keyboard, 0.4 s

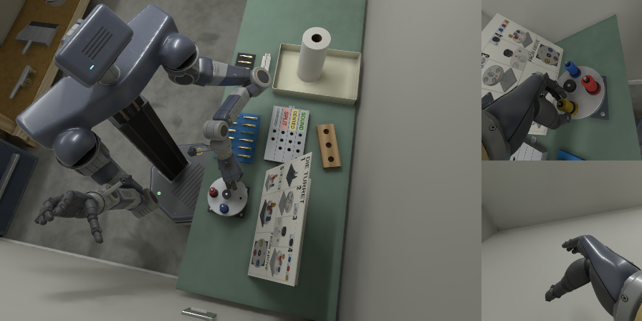R -385 654 93, 45 -50 -74, -40 -85 34, 96, tips 15 -12 123, 21 106 124, 4 106 125, -13 107 122, -28 104 102. L -116 1160 337, 0 100 0, -35 0 94, 31, tips 15 -24 124, 23 -69 126, 6 -70 125, -10 -40 65, -22 -39 58. Base. Camera 1271, -6 94 34, 100 6 0

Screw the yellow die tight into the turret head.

R> a1 s1 L> s1 q22 x24 thumb 1 -9 -2 index -1 6 -1 middle 0 6 -1 little 1 1 2
